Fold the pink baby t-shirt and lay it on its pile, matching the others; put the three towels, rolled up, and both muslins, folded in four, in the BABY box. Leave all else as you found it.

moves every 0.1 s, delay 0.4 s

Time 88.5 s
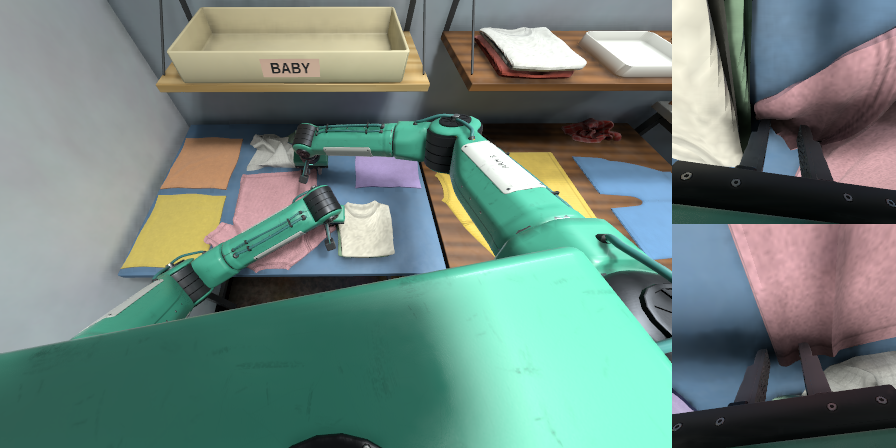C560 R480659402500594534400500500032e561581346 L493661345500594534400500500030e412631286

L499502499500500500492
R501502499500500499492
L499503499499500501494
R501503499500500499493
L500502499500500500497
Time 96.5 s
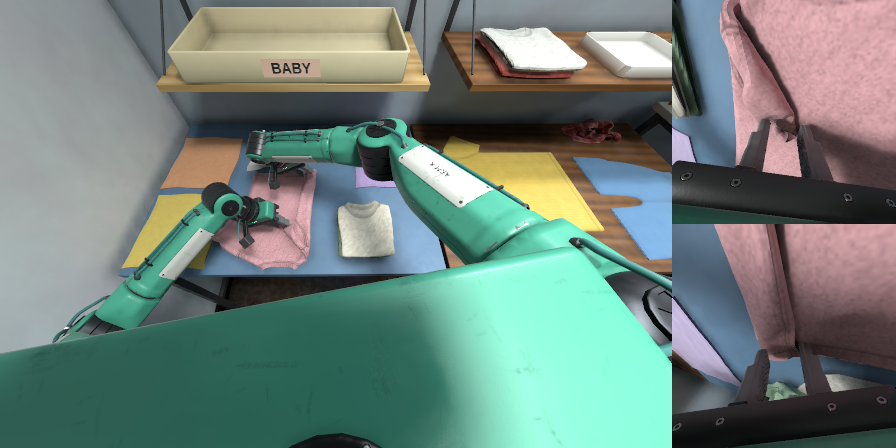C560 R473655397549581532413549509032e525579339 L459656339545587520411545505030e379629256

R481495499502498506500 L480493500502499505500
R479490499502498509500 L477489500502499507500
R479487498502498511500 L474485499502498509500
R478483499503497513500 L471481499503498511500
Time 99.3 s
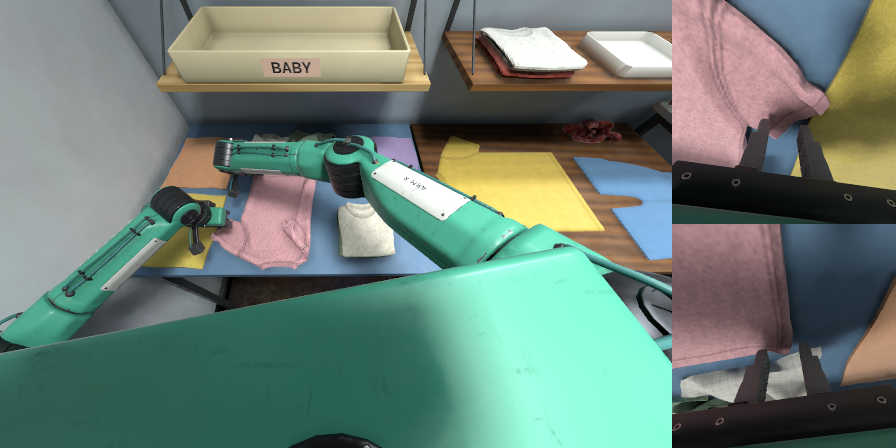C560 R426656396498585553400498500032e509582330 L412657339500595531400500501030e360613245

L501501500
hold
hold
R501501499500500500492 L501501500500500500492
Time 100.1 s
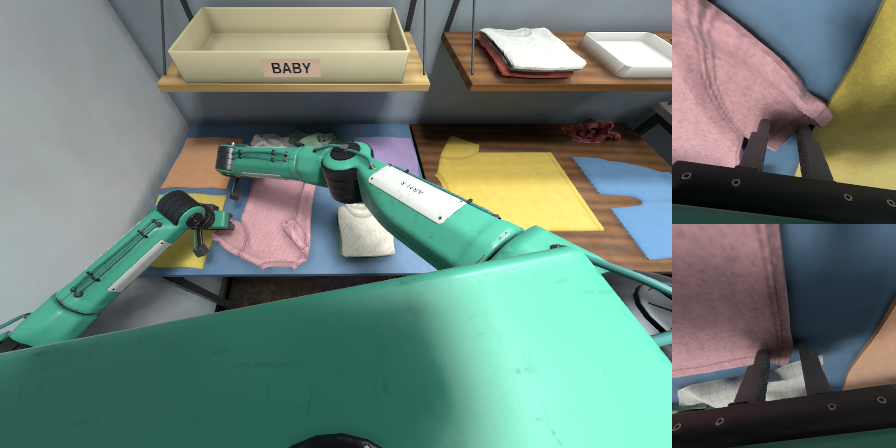C560 R426659397497585553400497500032e508584329 L412661340500595531400500501028e361614246

hold
R501501499499500500497 L501501499500500500497
hold
R501501499500500501497 L501501500500500500497
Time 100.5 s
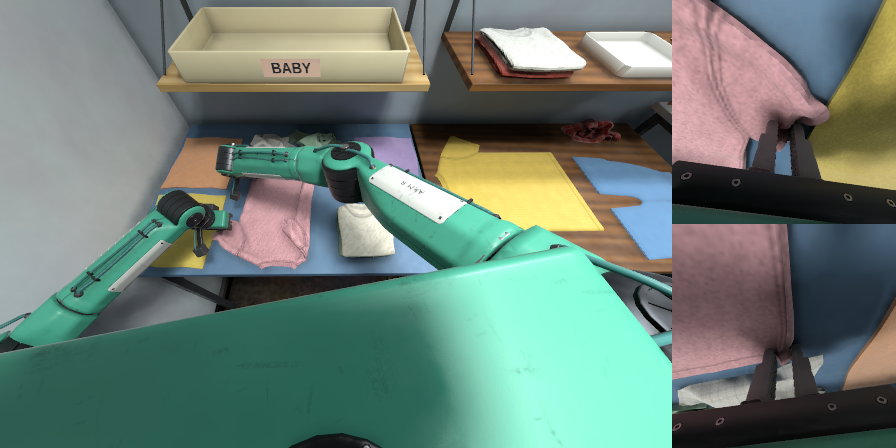C560 R426659397497584554400497500009e508584329 L412661340500595531400500501007e360614246

hold
hold
hold
hold
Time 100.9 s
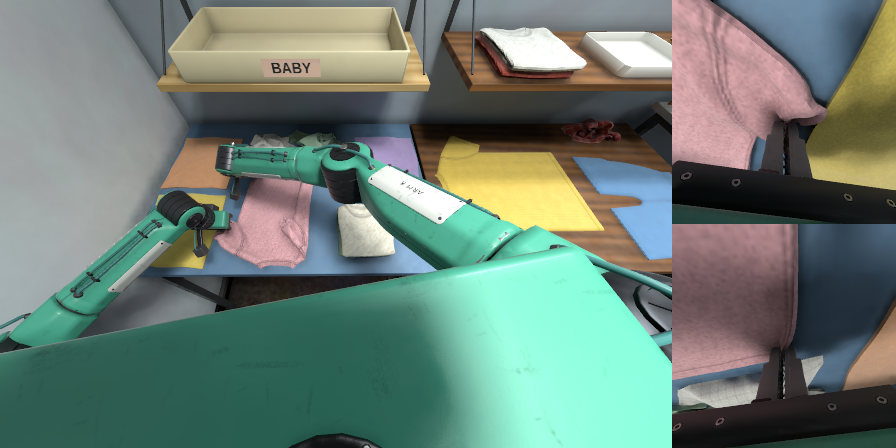C560 R426659397497585553400497500002e508584329 L412661340500595531400500501003e361614246

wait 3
R502498499499500501500 L502494499500500501500
R503495499498499502500 L503487499500499503500
R504493499498499502500 L505482500500499504500
R505492499499499503500 L507482499500499504500
R505492498499499504500 L508483499500499504500
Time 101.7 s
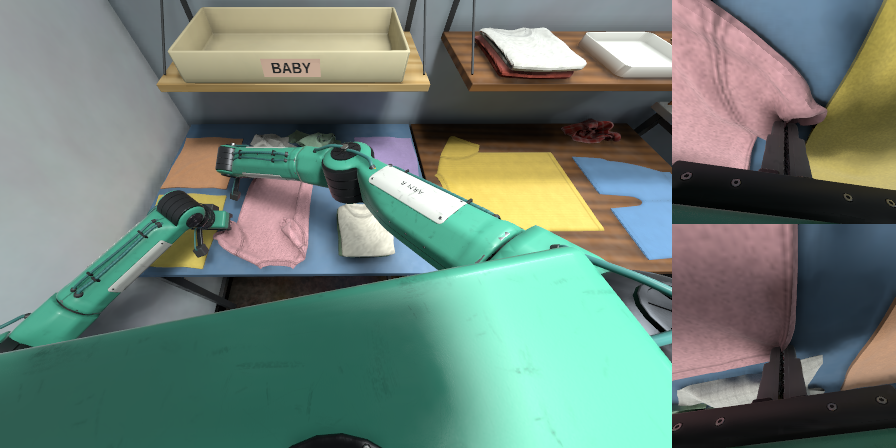C560 R426659397497584553400497500002e508584329 L412661340500595531400500501003e361614246

R505492499498499504500 L509483499500499504500
R505491499497499504500e511495508 L511483500500499504500
R506491499497499505500e514494509 L514483500501500504500
R507491500497498506500 L517483499502500505500
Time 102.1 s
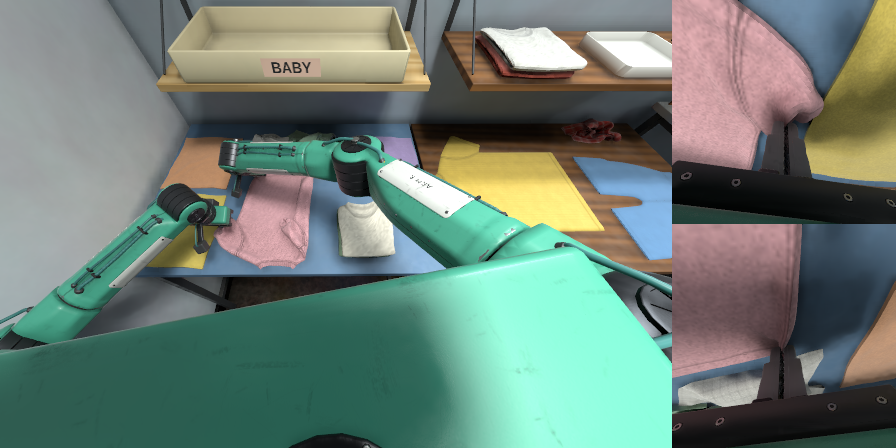C560 R427656396493585551400493498002e513583332 L414654339494595531400494499003e361614248

R508492499497498506500 L520483499502499505500
R508494499497498506500 L521487499501499505500
R508495500497498507500 L521491500501499505500
R509497500497498507500 L521495500502499505500
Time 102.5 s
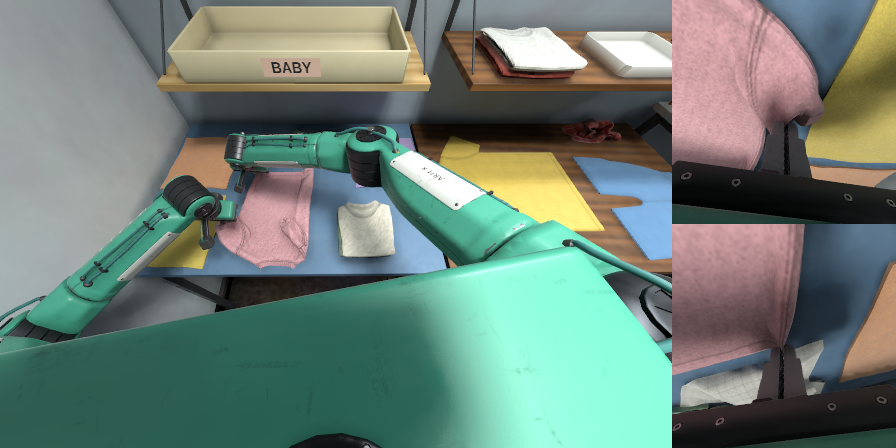C560 R429653396486587548401486497002e520581336 L419647339488594532401488499003e364615254

R509498499497498506500 L522498499501499505500
R509499499498498506500 L523500498501499506500
R509500499498499506500 L522500499501499506500e517505519
R509500499498499506500 L522501499501499505500
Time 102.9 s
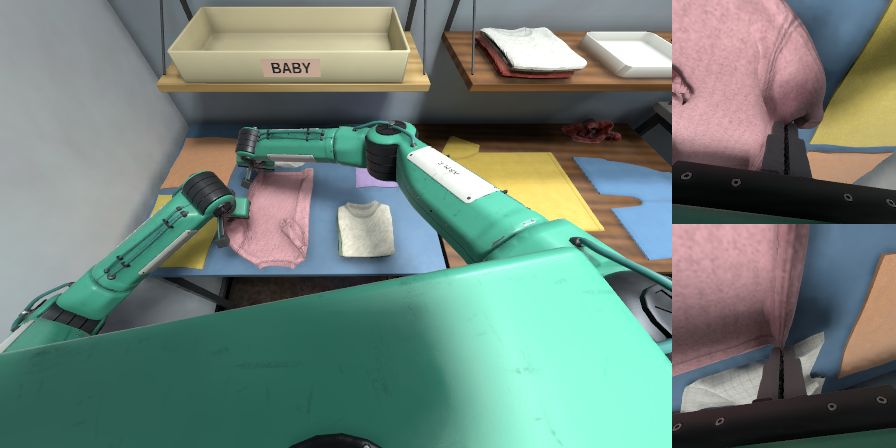C560 R432651397477587544403476495002e529581340 L427642339481592534402481497003e369617262

R508499499498498506500 L521501499501500505500
R508499500498498506500 L519502499501500505500
R507500500498499505500 L518504499500499505500
R507502499498499505500 L517507499500499504500e515503512
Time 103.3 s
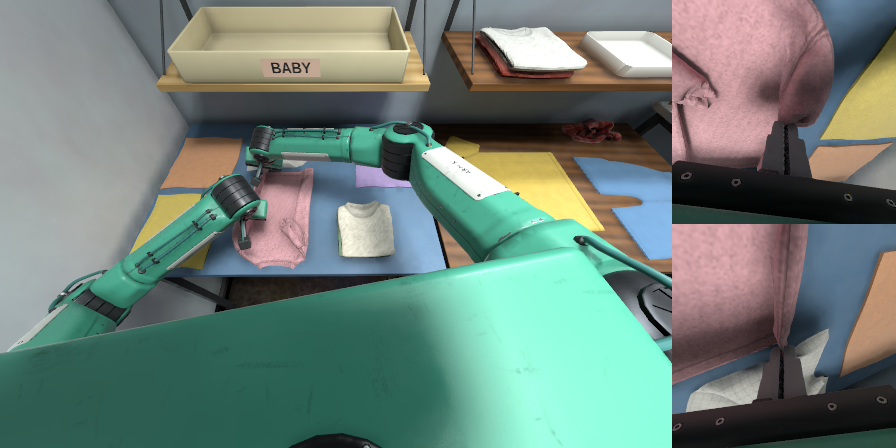C560 R436651396468586540406468494002e538583342 L437642339473590535404473495002e377620270

R506503499499499505500 L516509499501499504500e510497514
R507504499499499505500 L516511500501499504500e508495515
R506504499499499505500 L515512500501500504500e509496513
R506505499498498504500 L514514499501500503500e511501509
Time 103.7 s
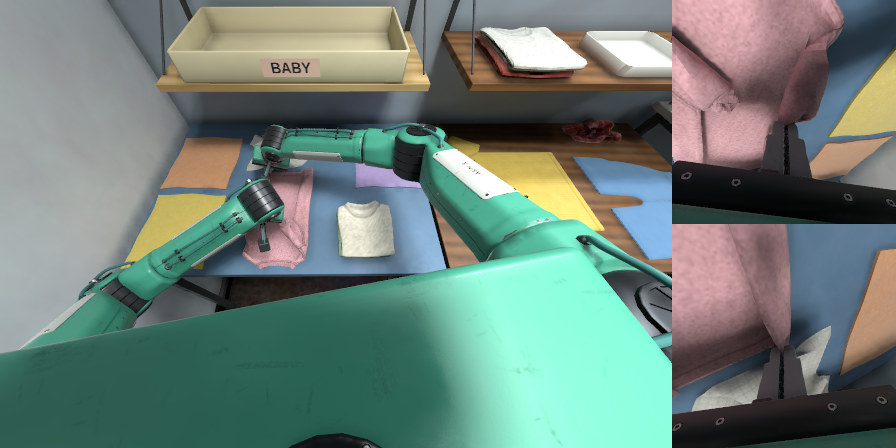C560 R438651397460584537409460493002e544585343 L445644339466587535406466494002e385623276

R506505499499499504500 L512514499500500503500e512504505
R503503499 L507509499e508503502
R501500499500500501500
hold
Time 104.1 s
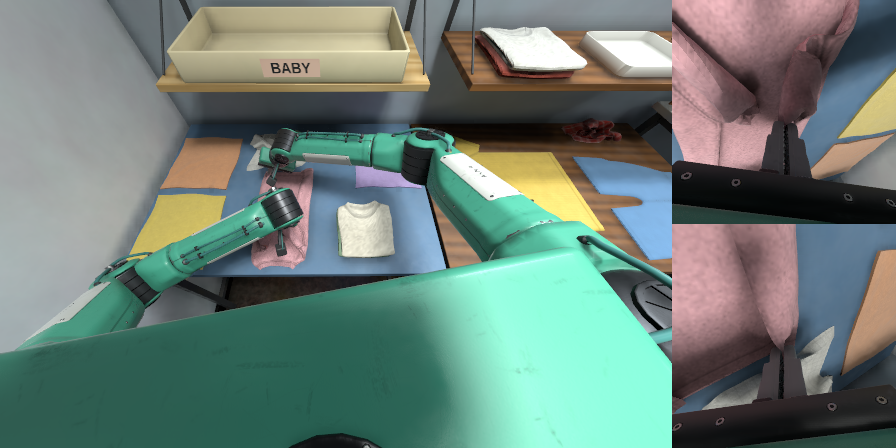C560 R441653397454582534412454492002e550588343 L451649339461584537408461493002e389622281

L500500499
hold
hold
hold
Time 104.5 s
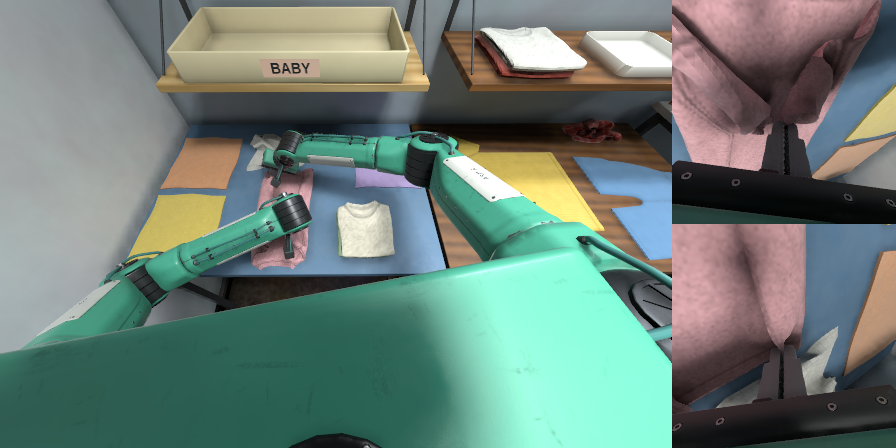C560 R442655397451581533413451492002e552589342 L454653339459584536409459493002e392623283

R503499500
R506500501 L501501499
R508500501 L501502499
R507500500
R504500500 L500500500
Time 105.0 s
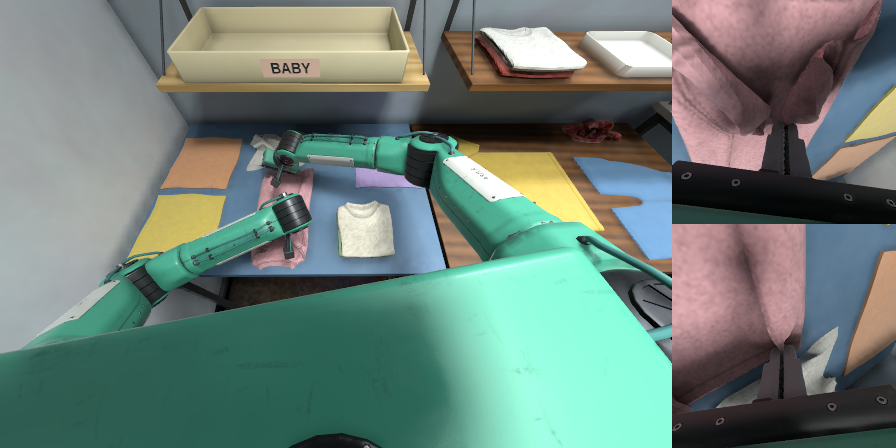C560 R442655397451581533413451492002e552589342 L454653339459584536409459493002e392623283

hold
L500499499
hold
hold
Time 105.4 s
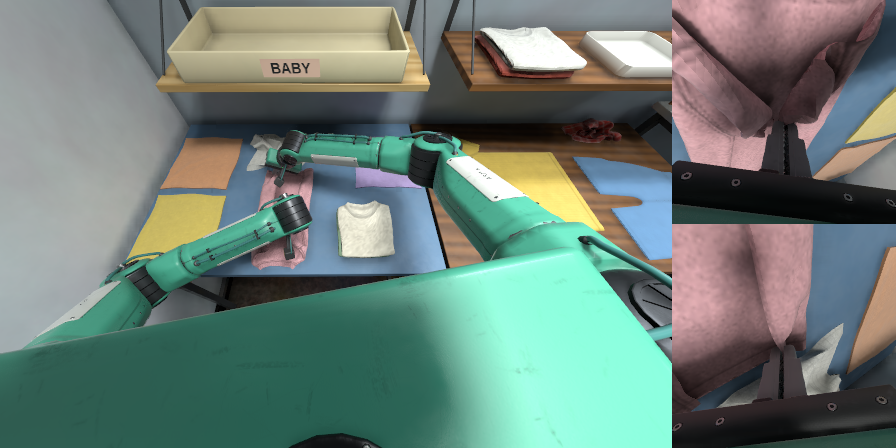C560 R445655397451581533413451492002e554590342 L454654339459584536409459493002e392623282

hold
R501498499500500500530 L500499499501499500530
hold
R501499499 L501499499
hold
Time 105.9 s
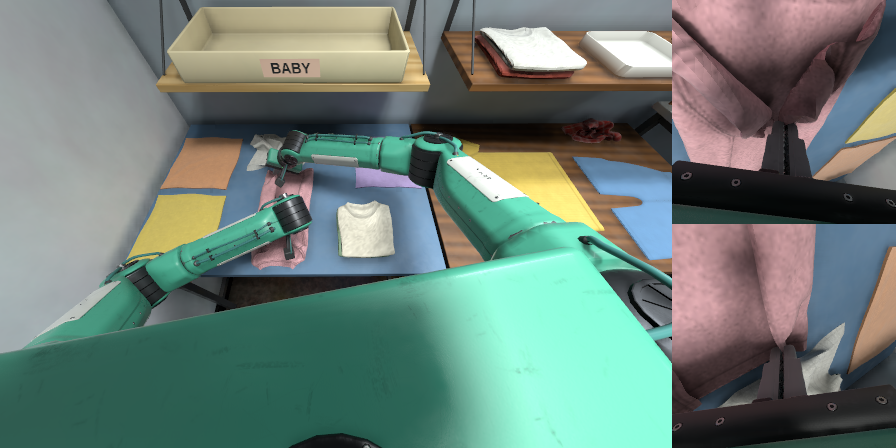C560 R445656398451581533413451492002e555590342 L454654339459584536409459493002e392623282

R501499499 L501499500
R502498499 L501499500
R502498499 L502498499
R503498499 L503498499
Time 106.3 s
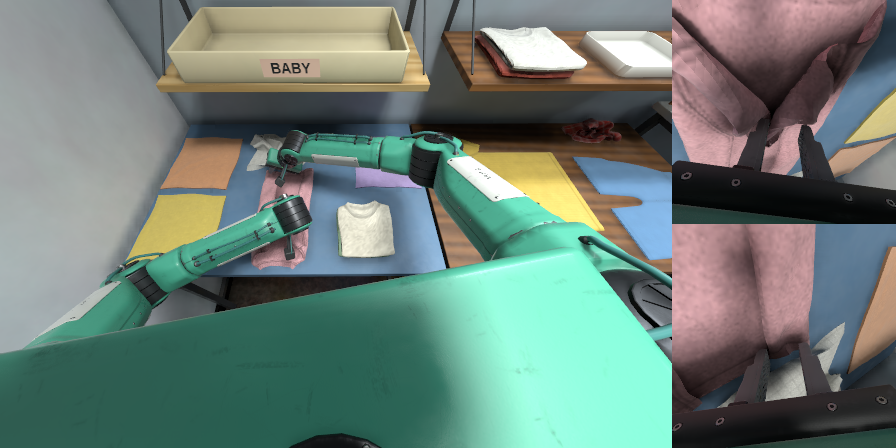C560 R445655398451581533413451492032e555590343 L454654339459584537409459492032e392623282

R506498499500499499500 L505496499499501500500
R511498499501498498500 L507493499498503499500e501494508
R516497499502496497500e511493503 L508490499496505497500e499492509
R519496499503495496500 L508489499495506496500e498494507
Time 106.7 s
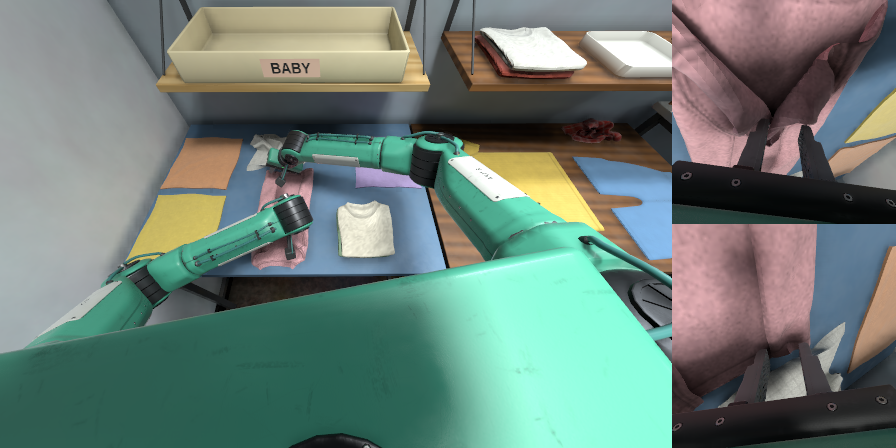C560 R445655398451581533413451492032e555590343 L454654339459584537409459492032e393623282

R520494498503494495500 L505488499495507496500
R520493495503493495500 L501489498494508496500
R520491491504492494500 L496491496494510496500
R521489487504490494500 L491491495494511496500e479487496
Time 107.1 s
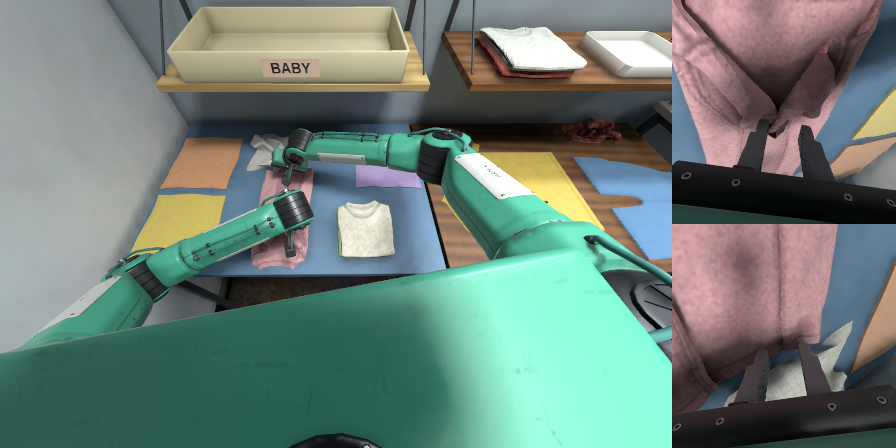C560 R450654397453582533412454487032e559588343 L457651339463586535408461498032e393622285

R521487482503489494500 L488490493494513495500e472479497
R521485478502488493500 L486491492494514495500e469477495
R521484475503487493500 L485492490494515496500e470481490
R520484473503486493500 L484492489494516496500
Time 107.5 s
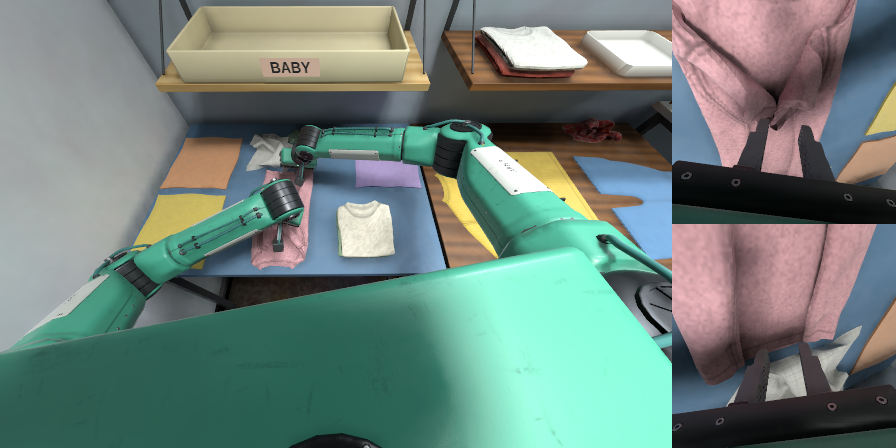C560 R459651395456584533411463475032e567584344 L456646338473591531407468515032e389619285

R520484470502485493500e519482500 L484492488494517496500
R518485468502484494500e517482500 L485493488495517495500
R516486467502484494500e517484499 L485494488496517495500
R513488467502484494500e513487499 L487495488496517496500
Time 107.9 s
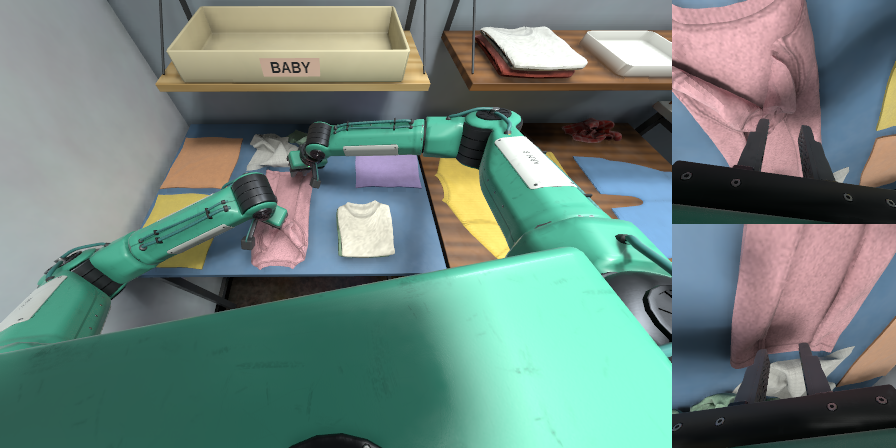C560 R468645385459587529414473457032e577577345 L450643334486595527410476537032e377610282

R510491467502484495500e509490499 L490495489496517496500
R507493469501485495500e505491500 L494497489497516496500
R504496468501485495500e501493501 L497499489498516496500
R502499469502485496500e499495501 L499500489498515496500e492498487
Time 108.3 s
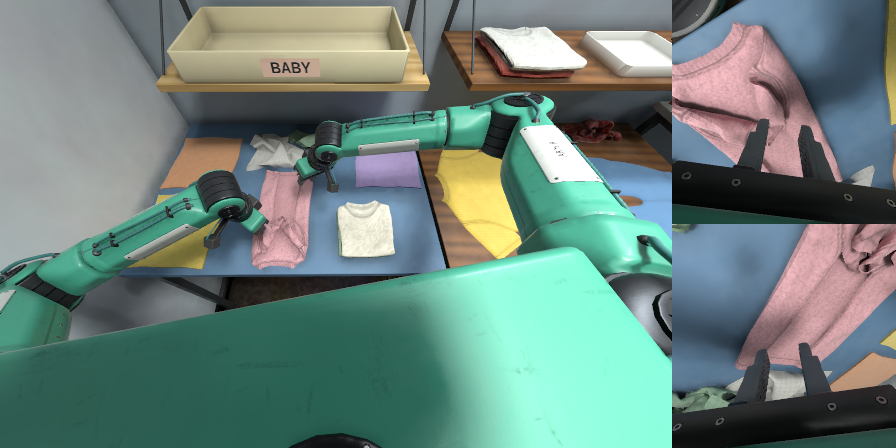C560 R476639372461589523425483437032e586570345 L443640329499598522422486561032e365604274

R500501469502486497500e497497501 L500501490498515496500e495501488
R500502467501486497500 L501502490498515496500
R500503465501485497500 L501503489499515496500
R499504465502485498500 L500504489499516496500
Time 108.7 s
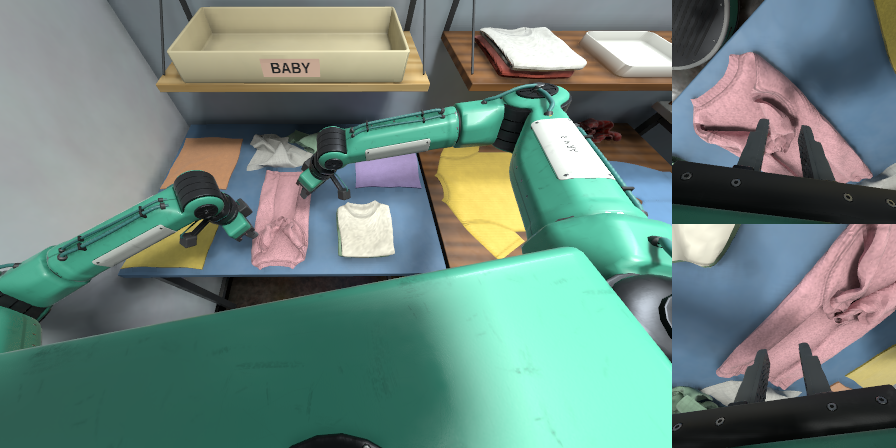C560 R478637358463592516440490420032e589566345 L441639325510598517439493579032e358599267

R498505463502485498500 L501506489499516496500
R497507462501485498500e488501503 L501507489500515496500
R496509462501485498500 L501507488500515495500
R495509462501486498500 L501508488500515495500
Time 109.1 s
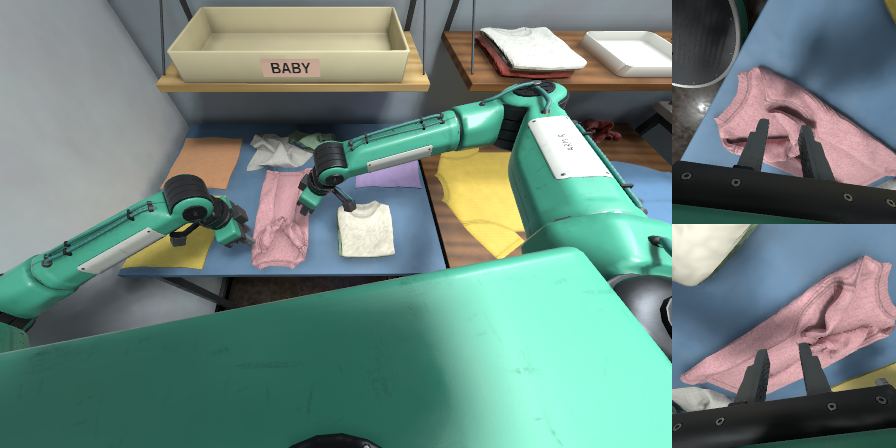C560 R478638344464593511459495409032e588565345 L441641321520597511458498591032e355598262

R494511460501485499500 L501509489501515496500
R493512459501485500500 L502510489501515496500
R494510468501488500500 L502508490501512497500
R498504485 L501504495
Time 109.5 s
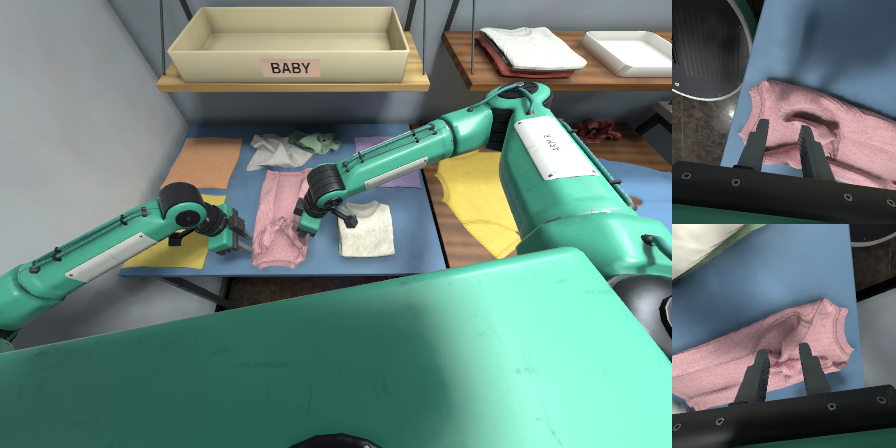C560 R476642328465594505481498402032e583566347 L441644316529596505481501598032e353597257

R500500496e497497501
hold
hold
L500499499
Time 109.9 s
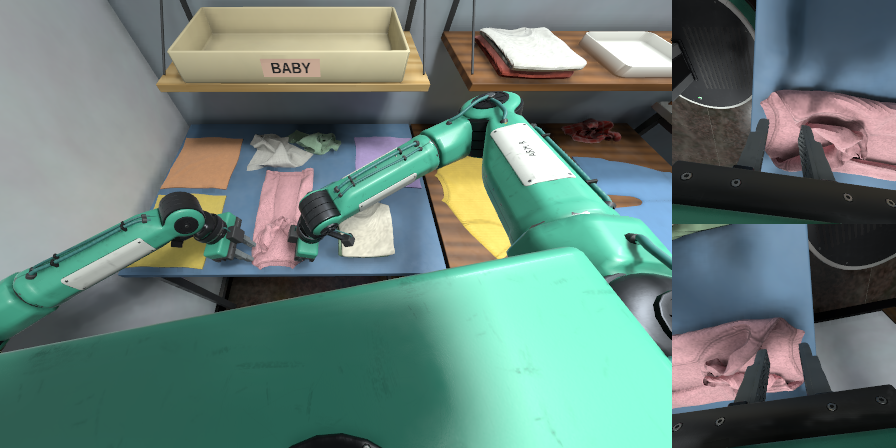C560 R473647313466594500500500400032e575571347 L441648312534594500500500600032e351596253

R499499500 L498499499 B499498500
R496499500 L496499500 B499495500
R494499500 L495498500 B498493500
R492500500 L492498501 B497491500
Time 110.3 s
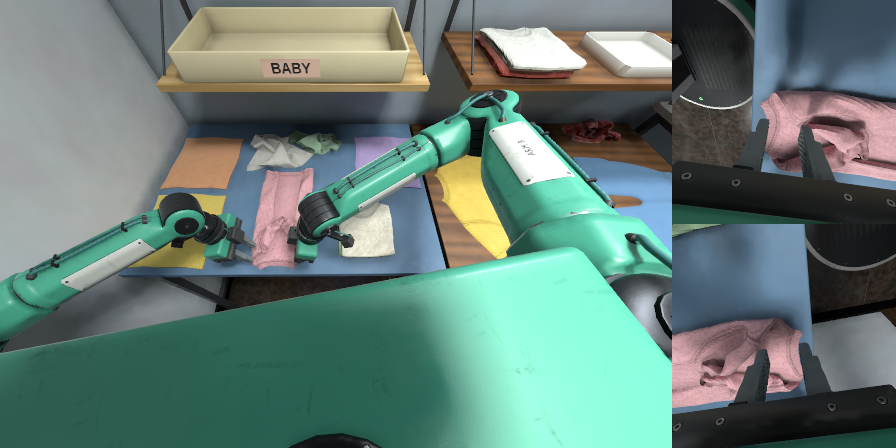C560 R473647313466594500499500400032e574570348 L441648312534594500500500600032e351596253

R490500500 L489499501 B496489500
R489499501 L488499500 B496488500
R487499501 L487500501 B496487500
R486499501 L486500501 B496486500
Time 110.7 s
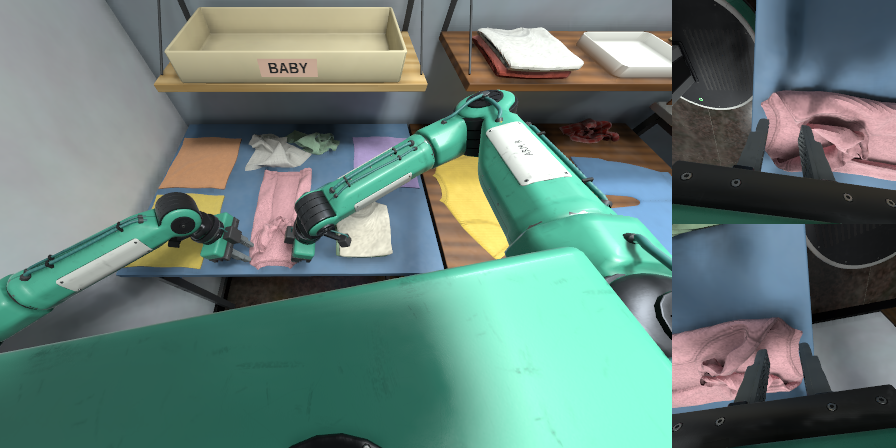C560 R471647313466594500499500400032e572570348 L439648312534594500500500600032e350595251

R486499501 L487499501 B496486500
R486499501 L487498501 B496486500
R487499501 L486499501 B495486501
R487499501 L487499501 B496486501
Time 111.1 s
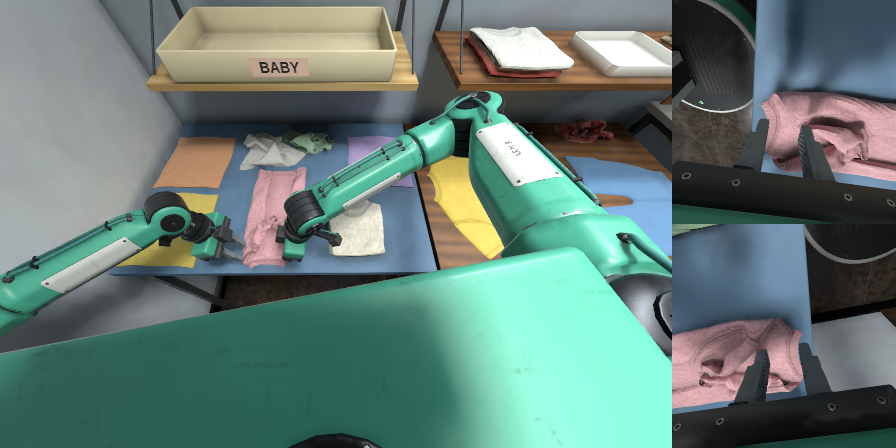C560 R465647314466594500499500400032e566571348 L433648313534594500500500600032e348592249

R489499501 L489499501 B496487500
R490499501 L490499501 B497489500
R492499501 L492499500 B497492500
R493499500 L493499500 B498494500
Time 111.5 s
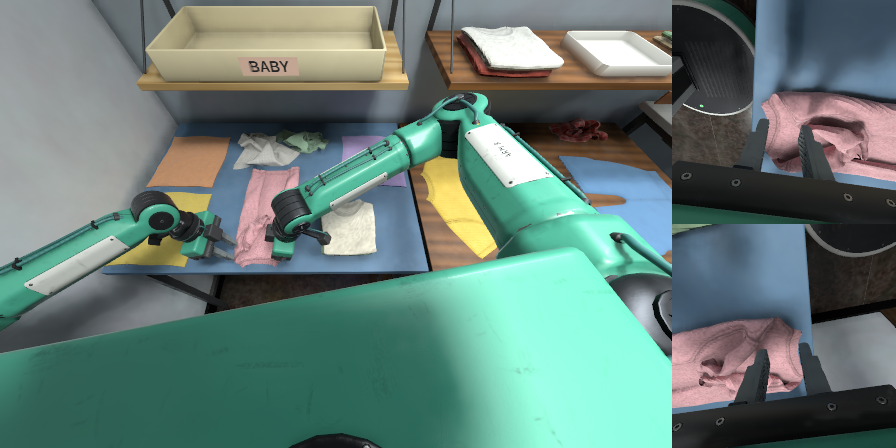C560 R458647315466594500499500400032e560572348 L427648314534594500500500600032e346589245

R496500499 L496499500 B499496500
B499497500
hold
hold
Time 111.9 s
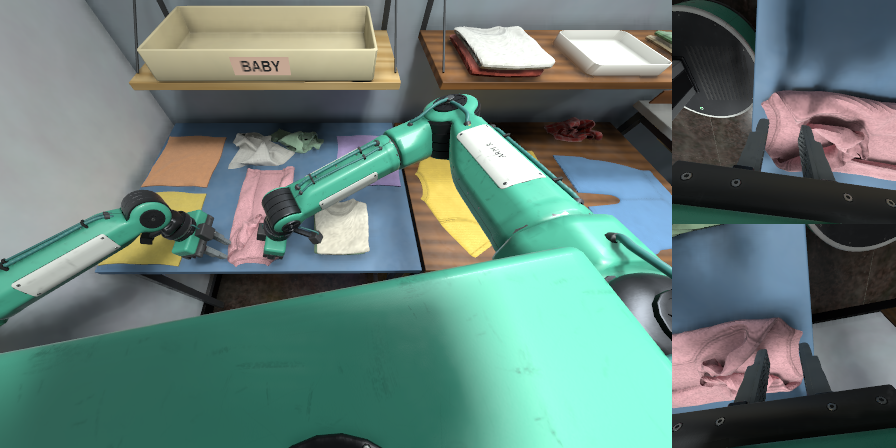C560 R454647315466594500499500400032e556572348 L422648314534594500500500600032e345587243

hold
R501509501 L501508496
R501517502 L501517492
R501518502 L501519492
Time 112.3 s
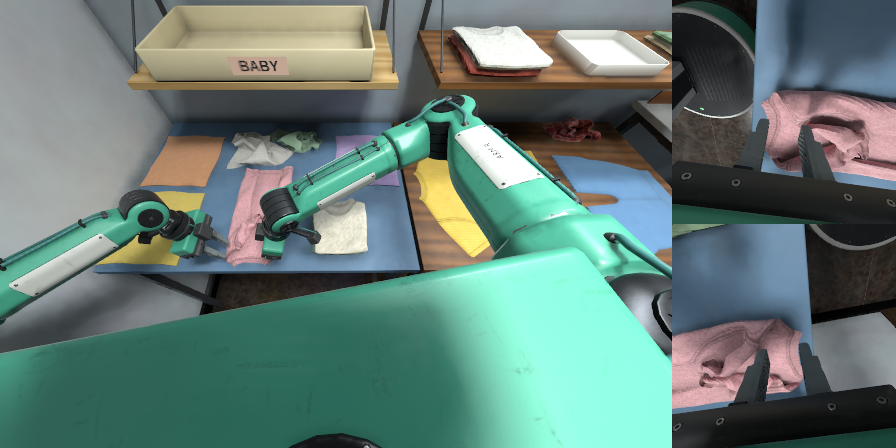C560 R453647315466594500499500400032e556573348 L422648314534594500500500600032e345587242

R500515501 L501516494
R501513500 L501512496
R501511500 L501510498
R501508500 L501508500
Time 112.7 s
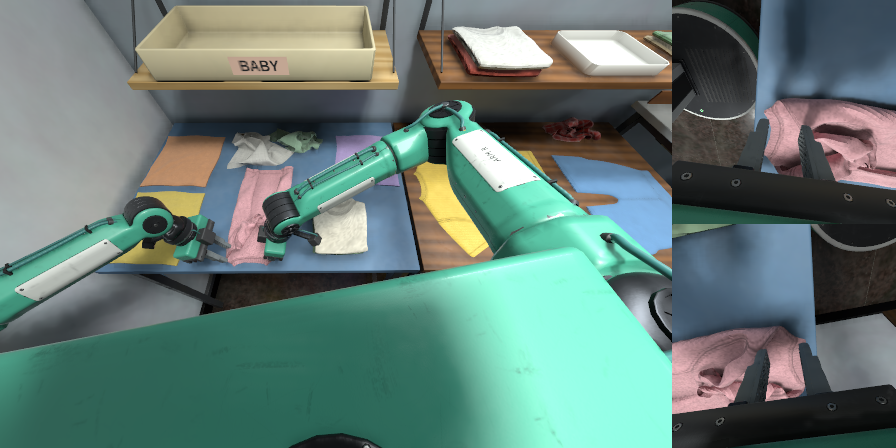C560 R453652316466594500499500400032e556575347 L422653312534594500500500600032e345588241

R501507499 L501507500
R501506499 L500506499
R501504499 L501504499
hold
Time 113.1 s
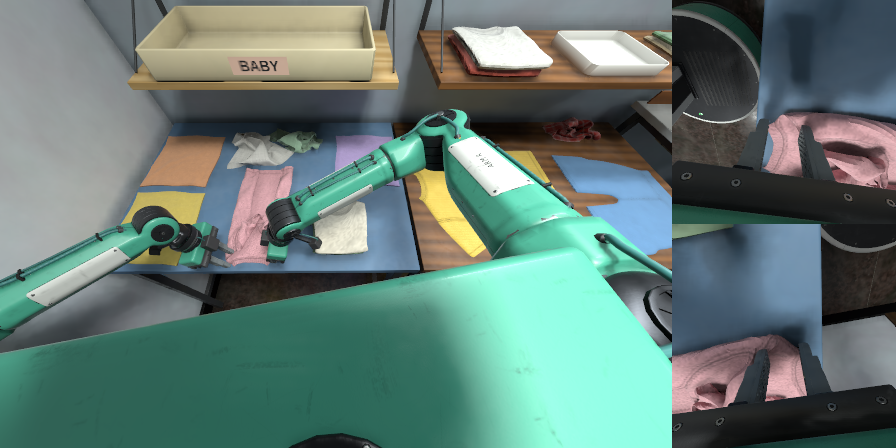C560 R453658317466594500499500400032e556579346 L422659312534594500500500600032e346589240

L500503499
hold
hold
R501503499499500500492 L500503499499500500492
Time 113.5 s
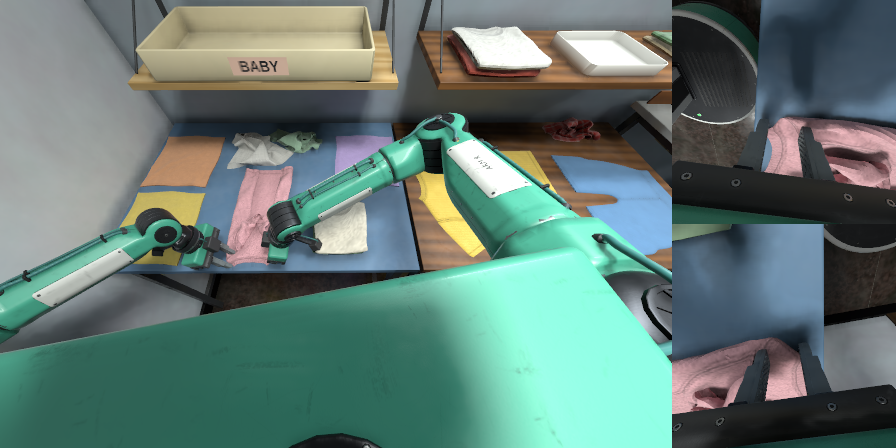C560 R453659317465594501499500400032e555581346 L422661312534594501500499600032e346590241

hold
R501503499499500499492 L501503498499500501492
hold
R501503498499500500493 L501503497499500500493
hold
R501503498499500500496 L501503498499500500496
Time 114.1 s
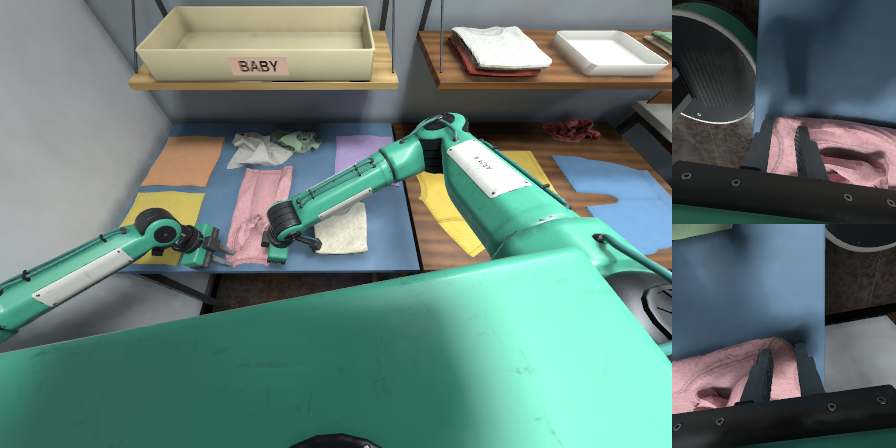C560 R453659317465594501499501400024e555581346 L421661312535594501500499600024e346590240

hold
R501503498500500500497 L501503498499500500497
hold
hold
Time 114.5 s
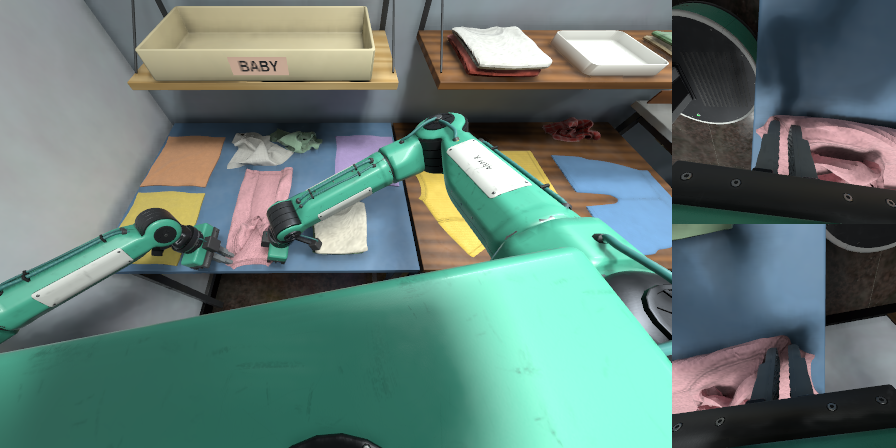C560 R453659317465594501499500400011e555581346 L421660312534594501500499600010e346590240

R501503499499500499500
hold
hold
hold
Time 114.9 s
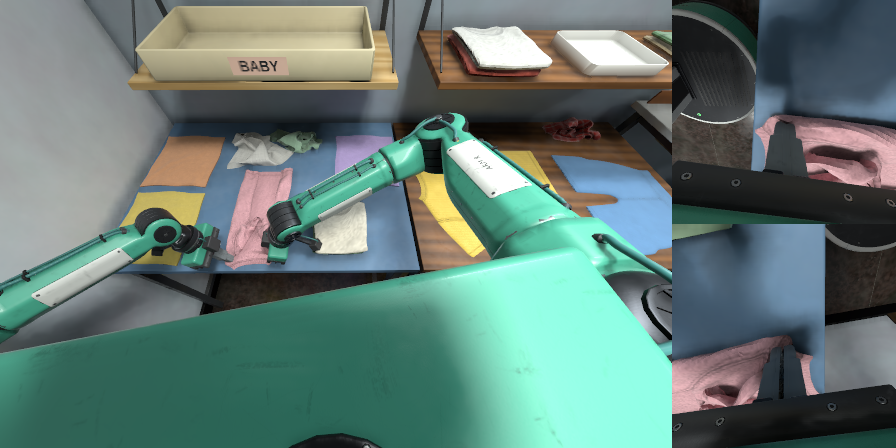C560 R453659317465594501499501400002e555581346 L421660312535594501500499600000e346590240

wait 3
L501497497502500501500
L501491496504499501500
L501492497504499500500
hold
